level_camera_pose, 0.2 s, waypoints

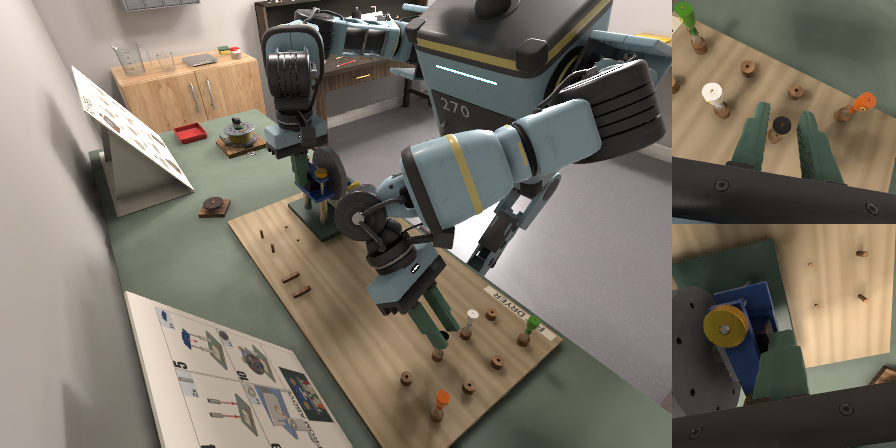R -85 387 615, 0 100 0, -83 0 -56, 0. L 141 439 281, 54 70 -47, -66 0 -75, 25. Base. Camera 522, -2 64 77, 100 3 0
R479597404500600500417500444000 L535610320554570453434500425025 B500500500

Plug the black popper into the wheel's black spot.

R479597404499600500417500444000 L535612320554571454435501424000 B499500500
